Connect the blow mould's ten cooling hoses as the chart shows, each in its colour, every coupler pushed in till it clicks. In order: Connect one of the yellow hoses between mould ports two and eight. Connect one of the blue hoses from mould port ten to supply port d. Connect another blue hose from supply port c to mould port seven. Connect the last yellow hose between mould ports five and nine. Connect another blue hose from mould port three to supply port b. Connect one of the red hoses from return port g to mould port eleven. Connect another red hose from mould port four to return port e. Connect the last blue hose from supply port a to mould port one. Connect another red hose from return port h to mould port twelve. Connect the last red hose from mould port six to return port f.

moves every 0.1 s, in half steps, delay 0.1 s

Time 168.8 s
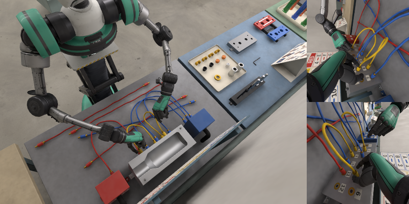C562 R508733306540575447580500560015t515526624i515567626m507543571r490541564l478539557e394701347 L538730347540575447580500560015t515474624i515432626m507456574r490460566l478461559e535699468

R521486548493500508500m500500502r500500502l500500502
R539506551492500510500m500500502
R540532536495500509500m500500502l500500501
R527558512
R514566492
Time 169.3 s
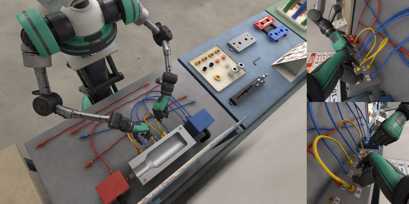C562 R515734317535574443580509560014t515526624i515567626m507543573r490541566l478539559e399702348 L538730347540575447580500560015t515474624i515432626m507456574r490460566l478461559e535699468

R507558486
R507544486
R509534486
R511524487
R508518490
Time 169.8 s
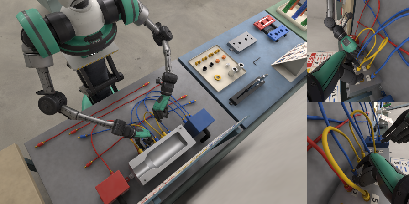C562 R518747313535575443579509560014t515526624i515567626m507543574r490541566l479539559e403703350 L538730347540575447580500560015t515474624i515433626m507456574r490460566l478461559e535699468

R503512492
R501504496
hold
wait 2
Rt500505500i500494500
hold
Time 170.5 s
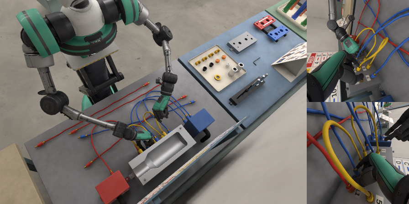C562 R519749312535574443579509560014t515526624i515567626m507543574r490541566l479539559e405703351 L538730347540575447580500560015t515474624i515433626m507456574r490460566l478461559e535699468

Ri501494500
Rt500504500i500499499
Rt500504500
Rt500504500
Rt500499500
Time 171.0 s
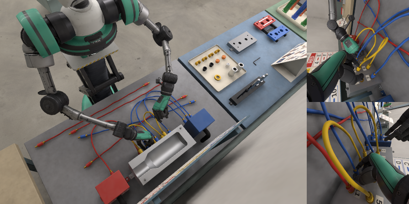C562 R519749312535574443579509560006t515532624i515563625m507543574r490541566l479539559e405703351 L538730347540575447580500560015t515474624i515432626m507456574r490460566l478461559e535699468

Rt500505498i501493498m500500499r500500499l500500499
Rt501512496i502486496m500500497r500500497l501500497
Rt502517494i503482494
Rm500500497r500500497l501501497
Rm500500497r500500497l501500497
Rm500500497l500500498
Rm500500497r499500497l500500498
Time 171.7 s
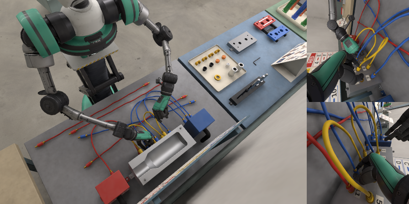C562 R519749312535574443580509560003t515534624i515562625m507544570r491541562l479539555e405703351 L538730347540575447580500560015t515474624i515433626m507456574r490460566l478461559e535699468

Rm500500497r499500497l500500498
Rt503524490i505476490m500500497l500501498
Rt504532485i506469485m500500497r500501497
R501498498t504532484i506468484m500500497l500501499
R501498496t504532484m500501498l500501499
R503498492i506468484m500501498r500501499
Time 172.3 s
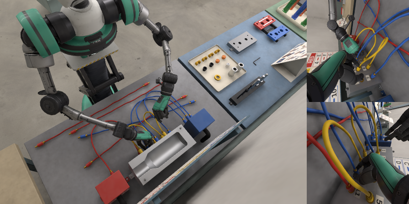C562 R519749312535574443579509560002t515535623i516561625m507544565r490541557l479540552e405703351 L538730347540575447580500560015t515474624i515433626m507456574r490460566l478461559e535699468

R502498490l500501499
R502498488
R504498484
R504498482
R504498482
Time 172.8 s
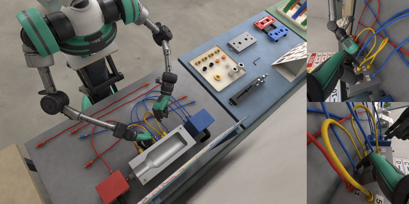C562 R519749311535575444579509560002t516536623i516562625m507545563r490542557l478542551e406703350 L538730347540575447580500560015t515474624i515433626m507456574r490460566l478461559e535699468

R506498483
hold
R505500487
R503500492
R501502498
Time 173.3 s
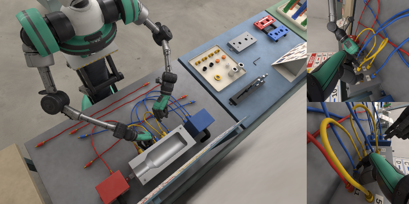C562 R519749311535575444579509561002t517536623i517562625m507545563r490542557l478542551e407702350 L538730347540575447580500560015t515474624i515433626m507456574r490460566l478461559e535699468

R499502504
R499502504
hold
hold
R501500503t502516494i503482493
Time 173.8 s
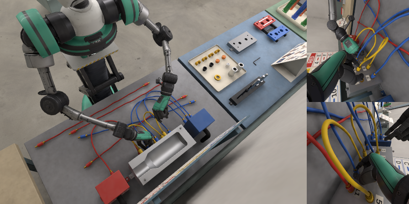C562 R519749311535574443580509560003t515536623i516562625m507545563r490542557l478542551e406703351 L538730347540575447580500560015t515474624i515432626m507456574r490460566l478461559e535699468

Rt501500500i500499500
Rt500499500i500501500
Rt500499500i500502500
Rt500500499i500502500
Rt500499500i500503500
Rt501498499i500503500
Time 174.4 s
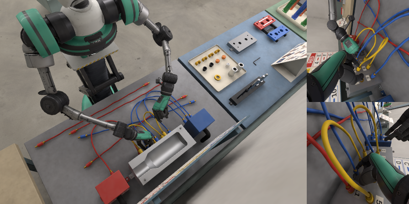C562 R519749312535574443580509560008t515532624i516564625m507545563r490542557l478542551e406703351 L538730347540575447580500560015t515474624i515433626m507456574r490460566l478461559e535699468

Rt501497500i500501500
Rt501498500
Rt500497500m500499504r500499502l500499501
R499494502t499497501i499501500m500498507r500499504l501498505
R496486505m499499509l500499504 L501500503500498500500
R493474512r500499506l500499503 L502502505500496500500
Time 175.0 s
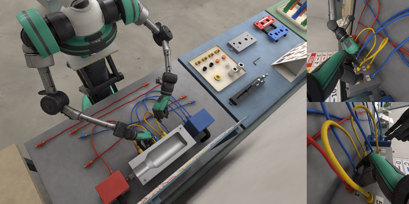C562 R519749312535574443579509560012t516528623i516566625m507544566r490541558l478540553e406703351 L538730347540575447580500560015t515474624i515433626m507456574r490460566l478461559e535699468

R490458522m499501504l500500502 L504502508500494500500
R488446526m500500502r500499505 L505502508500492500500
R486440527500502500500m500500502r500500502l501500502 L507502511500492500500
R477446521500508500500r500500502 L512504515500488500500
R464460512500518500500l500500502 L517504523500480500500
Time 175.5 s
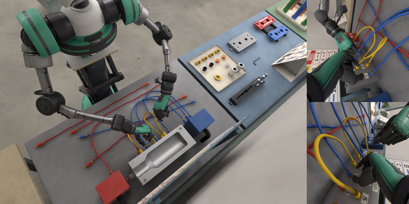C562 R516738317535574443580508560014t515526624i515567625m506543573r490540565l478540557e401703350 L539731349543575449576500565015t515474624i515433626m507456574r490460566l478461559e535699470

R451474501500526500500l500500502 L524502532501472498500
R441482491499534497500 L529500538501466498500
R433488484499538497500 L532500542500464500500
R432492481499540497500 L533502542500464500500
R435494480499540497500 L535502543501462498500
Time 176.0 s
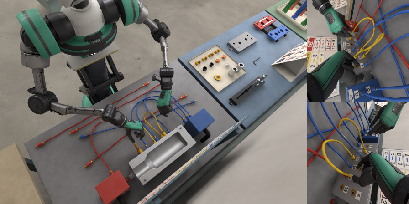C562 R502731317521574436592507539014t515526624i515567625m506543574r490540566l478540559e390706352 L546732358554575462558500582015t515474624i515432626m507456574r490460566l478461559e532701478

R436496478498540499500 L534502540501462498500
R439498475498540499500 L532502540500462500500
R443502475498542499500 L532504540500462500500
R444504473498542499500 L532506540501462498500
R444502473499540497500 L533506538501462498500
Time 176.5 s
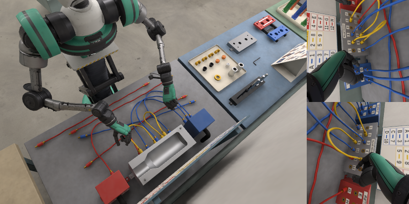C562 R485730310499573432600505503014t515526624i515567625m506543574r490540566l478540559e381709358 L555732370564575482527500596015t515474624i515432626m507456574r490460566l478461559e526705484

R446502474499540497500 L533506538501462498500
R446504474500540500500 L533506538501462498500
R445504471500540500500 L533506538502462501500
R445502471498540499500 L533506538502462501500
R445502471498540499500 L533506538501462498500
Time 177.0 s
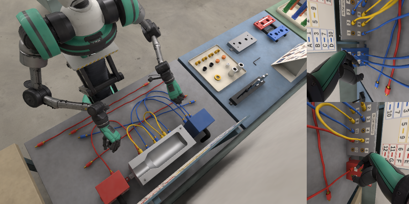C562 R469731303476574437595503468014t515526624i515567625m506543574r490540566l478540559e379712364 L564734381566575505493500600015t515474624i515432626m507456574r490460566l478461559e519710485

R444504473498540499500 L533508538501464498500
R448514474499536497500 L532514535500466500500
R451528476500530500500 L531526533502472501500
R456544480500524500500 L526542529503478499500
R461558484500520500500 L523554525501482498500
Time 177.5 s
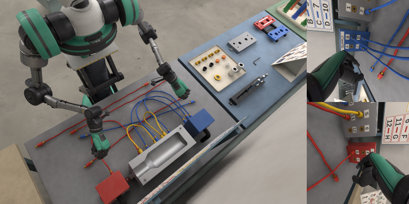C562 R454734296458574448579501438014t515526624i515567625m506543574r490540566l478540559e378714367 L572738391562575525463499593015t515474624i515432626m507456574r490460566l478461559e514713483

R464564487498516499500 L519560524500486500500
R466564488498512499500 L520558522500488500500
R472554490500510500500 L516550519500490500500
R481538493500508500500 L510536512500492500500
R489522496 L505520508
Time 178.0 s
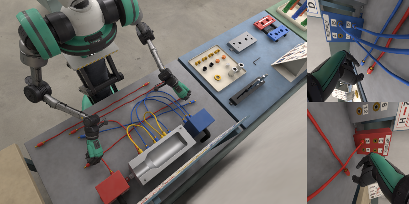C562 R445750292451574454569501428014t515526624i515567625m506543574r490540566l478540559e376715371 L577752398558574533451499587015t515474624i515432626m507456574r490460566l478461559e510715483

L503508503
hold
hold
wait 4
L501498498
hold
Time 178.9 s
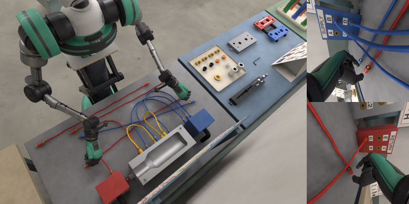C562 R443753292450574455568501427014t515526624i515567625m506543574r490540566l478540559e376715372 L578755399557574534450499587015t515474624i515432626m507456574r490460566l478461559e510715483

hold
hold
R500506500 L493506502499500497500
R502514501 L487514501499502497500
R502520501499500497500 L484520503
R500522500 L489522502498502499500
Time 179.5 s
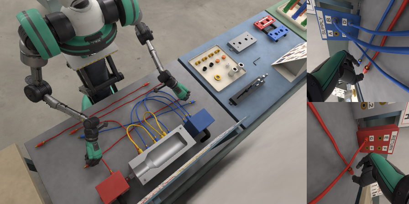C562 R444754292450574455568501427014t515526624i515567625m506543574r490540566l478540559e376716372 L577756399558574534450500587015t515474624i515433626m507456574r490460566l478461559e509715483

R500522500 L493522502
R500518500 L498520499
R500514500 L500516500
R500512500 L502512501
hold
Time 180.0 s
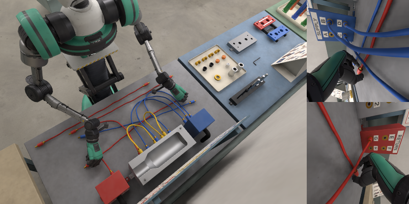C562 R444759292451574454568499427014t515526624i515567625m506543574r490540566l478540559e376716373 L576761399559574533451501587015t515474624i515432626m507456574r490460566l478461559e507716484

L500502500
Lt501500500
Rt501499500i500500501
Rt501502500i500498500 Lt501498500i500503500
R500500500t501505500i500496500 L500500500t501495500i500506500
R500500500i500494500 L500498500
Rt500505500 Lt501495500i501506500
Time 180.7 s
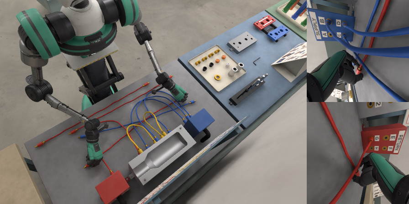C562 R444760292451574454568499427010t515529624i515565625m506543574r490540566l478540559e376716373 L575762399559574533451501587010t514472624i515436626m507456574r490460566l478461559e507716484

Rt500504500i500494500 L502500501t501496500i501506500
Rt500504500i501493500 Lt501496500i501504500
Rt501502500i501495499 Lt501496499i501506498m500500499r500500499
Rt501509497i502489496m500500498r500500498l500500499 L500502500t501490497i502511496m500500497r500500497l501500498
Rt502516494i503484493m500500497r500500497l501500497 Lt502483494i503518493
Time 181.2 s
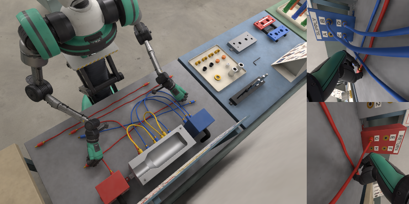C562 R444760292451574454568499427006t515531625i515561626m506543574r490540566l478540559e376716373 L576762399559574532451501587006t515469625i516440626m507456574r490460566l478461559e507716484

Rt501514495i502487495 L500500500i503516493m500500497r500500497l501499497
R499496502t501508498i501493498m500500497r500500497 L497494501i503517493m500500497r500500497
R499488504m500500497r500500497l500500498 L497486503m500500497r500500497l501500498
R495474509m500500497r500500497l500500498 L493468506t502489497i501511496m500500497r500500497l500500498
R490462515m500500497r500500497l500500498 L487456512500498500500t501494498i500507498m500500497r500500497l500500498
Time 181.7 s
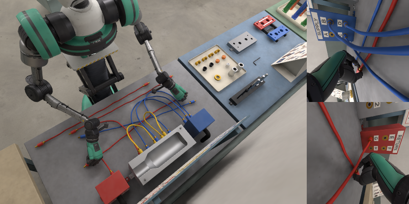C562 R444759292451575454568499427005t515532624i516560626m506544569r490540562l479540556e376716373 L575760399559574532451501587004t515468624i517441625m507456569r490460561l479460555e507716484

R478458530500504500500m500500497r500500497l500501498 L478452526500490500500m500500497l500500498
R467458548502508501500 L468454541502484501500m500500497r500499498l500499498
R455466564507510505500i501491497m500500497r500501498l500501498 L460462556507480505500t501491498i501509497m500500497r500499498l500499498
R447472574511512510500t501510497i502489497m500500497l500501498 L454470566512480509500t501489497i501511496
R441478578517510517500t500512496i502488496r500501498 L450480571520486514500t501488497i502513496m500499498r499499499l500499499
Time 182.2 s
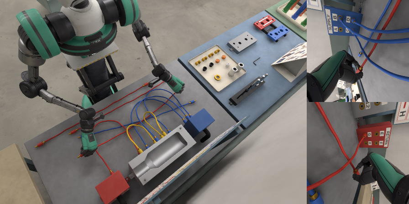C562 R435749304448575459564503423005t516532624i515560626m506544565r490540558l478541553e369716378 L567749409553574540442497581005t516468624i516440625m507456564r490459558l479459552e503715490

R441482578525506520500t500514495i502486495m500501498r499501499 L450484571527494519500t500486496i502514495r499499499l500499499
R442486577530504524500t500515495i502484494r499501499e474492512 L450488571530500522500t500485495i503516494
R442488577533502527500t500517494i503483493r499501499e478492509 L451488569532500523500t499484495i503517494r500499499
R445490574533502525500r500502499e481492510 L452490567534502523500r500498499
R450490567530500524500 L454490560532504523500
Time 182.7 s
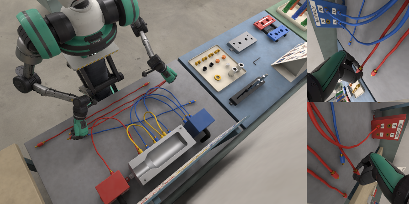C562 R420745325433571478558532425005t516533624i516560625m506545563r490542556l478542551e360714384 L553745428539570559442469575004t515467624i516441625m507455563r490458556l478458551e500713498

R462488546523492519500 L461490537525512518500
R475488523516482514500 L467488509517520511500
R489488494510472508500 L475486480511528506500
R499488474505466504500t500511497i502488496 L482486461506534502500t503484495
R504486465502462501500t500509497i502490497l500500499 L486486452502538501500t503486495i502515494
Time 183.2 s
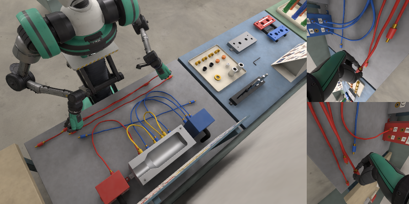C562 R412742332427565477563550441004t515533624i516560625m506545563r490543556l478542551e354710384 L544742432543564564460450577004t514467624i516441625m507455563r490457556l478458551e501711501

R506486466500462500500t500511497i502488496 L484486451500538500500t503488496i502513495
R508484467500462496500t500513496i502486495 L483484447496538500500t502486495i502515494
R511480464499464491500t500515495i502484494 L483480442493536502500t501487496i502513495
R516474461497468484500t501517495i503483494 L484472434487532501500t501485495i502514495
R522468457496470477500 L481470429482530502500t501484494i503516494
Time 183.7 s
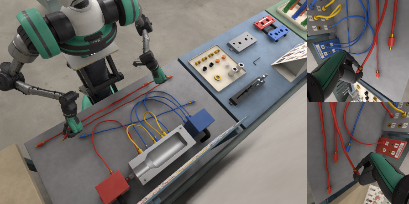C562 R415737321442567454581547465005t515533624i516560625m506545563r490543556l478542550e346702378 L541737417561566544488453587005t515468624i516441625m507455563r490457556l478458551e507710498

R527466457494470475500 L479468424480530503500
R527466457495472473500 L480466422477530504500
R527468457495472473500 L480464422475528504500t502484495
R527468457495472473500 L482466423475528504500
R527468457495472473500 L482466423478528502500
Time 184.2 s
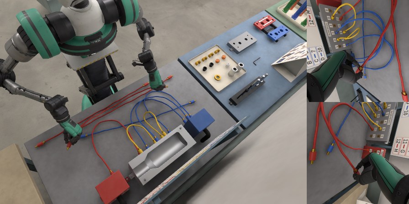C562 R424729309472574439596525487004t515534624i516561626m506545563r490543556l478542550e340695377 L536729395567573514513470595005t515468624i516441625m507455563r490457556l478458551e510712490

R527468455497472473500 L482466421478528502500
R529470455497472473500 L479470420477530504500
R532474459496472475500e496480475 L477474417479530505500
R542484467498472482500e504480461 L472484415483528505500
R552496474500472489500e513478447 L465494410488528504500
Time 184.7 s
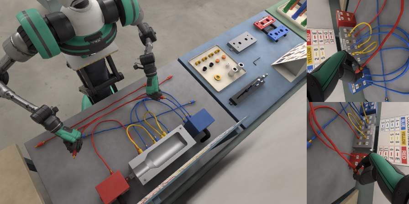C562 R433721298505575434599503511004t515533624i516560626m506545563r490543556l478542550e337689373 L531721373565574483538488592005t515468624i516441625m507455563r490457556l478458551e514714480

R559504479500470496500e522480440 L461502404492530505500
R562508482501470498500 L458508401494530504500
R565512486501470498500 L453512402494530504500
R565512486500472500500 L453510402494530504500
R565514486500472500500 L457512403493530506500
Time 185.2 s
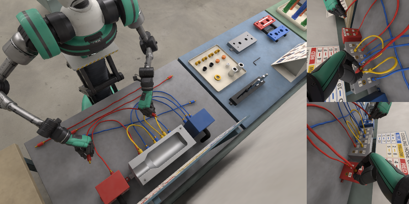C562 R450722293525574438593500536004t515533624i516560625m506545563r490543556l478542550e344686358 L520723346555574462561495579005t514468624i516441625m507455563r490457556l478458551e516714462

R566516482500470500500 L461518404494528504500e492490429
R563526474501472498500 L476534410496526505500e492488435
R556536465501476498500 L489546419497524503500
R545540463500482500500 L504550437497518501500
R533538468500488500500 L512548455497512501500
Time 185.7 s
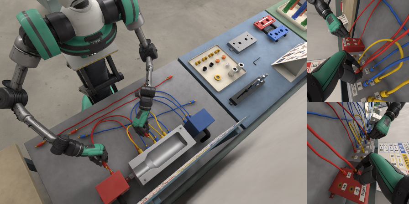C562 R466729287539574445582499557004t515533624i516560625m506545563r490543556l478542550e362694350 L513731323543574449577499563005t514468624i516441625m507455563r490457556l478458551e515711444

R518528479 L512536474
R508516490t503516494 L507520488t504483495
Rt503514495i502485495 L501508496t504486496i501513495
R500500500t502508497i501490497 Lt504491498i501508498
Rt501506498i500492498 Lt503493498i500506498
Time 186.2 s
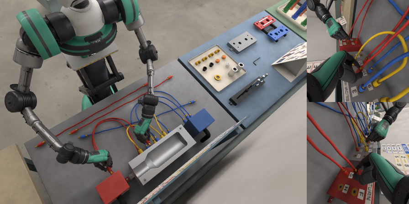C562 R470735283541574447580499560005t515533624i516560626m506545563r490543556l478542550e372697348 L515737317541574447580500561005t515468624i516441625m507455563r490457556l478458551e515709439

Rl500500501
Lt501493498
Rt501508498 Lt500493498i501507498
hold
hold
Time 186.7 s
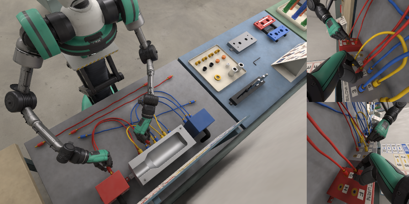C562 R471735283541574446580500560005t515532624i515560626m506545563r490543556l478542551e372697348 L515737318541574446580500561005t516468624i516440625m507455563r490457556l478458551e515709439

hold
R500500500
hold
hold
hold
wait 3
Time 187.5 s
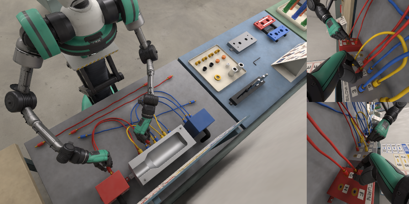C562 R471735283540574446580500560005t515532624i515560626m506545563r490543556l478542551e372697348 L515737318541574447580500561005t516468624i516441625m507455563r490457556l478458551e515709439

hold
hold
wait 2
R501500498503498503500 L501502496503508503500
R503500497505498504500 L503506492505514504500
R507500494505498504500 L507510488507516505500t500492498i501507498
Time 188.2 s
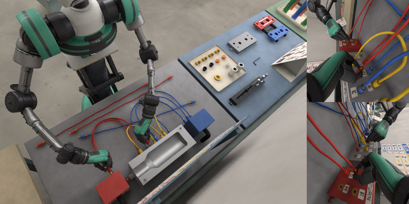C562 R471735282540575448580500561005t515532624i515560626m506545563r490543556l478542551e372697347 L515737317538575446582500558004t516467624i516441625m507455563r490457556l478458551e515708439

R507502492507498505500 L507510488507516505500t500493498i501506498e517476477
R508498490 L507502488503510503500t500493498i501507498e520476482
R505498491 L508496490e517482489
R504498495 L504492495
R503496497 L503488499
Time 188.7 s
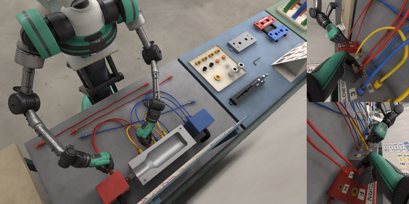C562 R472735280539578451579499561005t515532624i515560626m506545563r490543556l478542551e376696345 L516739314532578446586500550004t515467624i516441625m507455563r490457556l478458551e520703434

R504494495 L503486497
Rt500509498i501490497l501500500 L503490497t501491498i502510497
R501498496t500511497i502488496 Lt500489497i502511496
Rt500513496i502487495 L501496498t500487496i502513495
Rt500515495i502485494 Lt500484495i502515495
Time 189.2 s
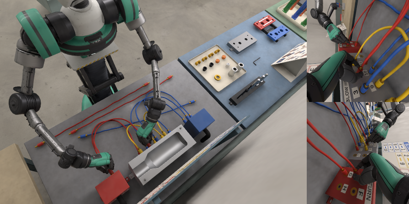C562 R473735280539578451579499562005t516532624i516560626m506545563r490543556l478542551e377696345 L517737314532578446586500550005t516468624i516441625m507455563r490457556l478458551e520702433

Rt501517494i503484494 L501498498t500483494i502516494
hold
Rt500517494
Rt500520493i503481492 Lt500480493i503520492
Rt502530487i505471486m500500501 Lt502470487i506530485
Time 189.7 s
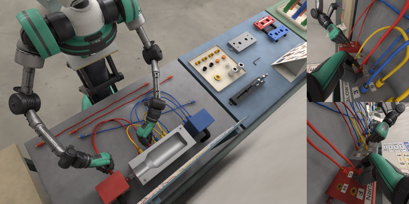C562 R473734280539578451579499561004t516533624i516560625m506545563r490543556l478542551e377696345 L517737314532578446586500550005t516468624i516441625m507455563r490457556l478458551e520702433

R501498496t503533484i506467483 L501496496t502466484i507533482
R505498493t503534484 L507496494i507534482
R507498488i507467482 L512496490t502466484
R509498482m500500499 L518496485
R510498480 L521496484
R509496476 L525496484
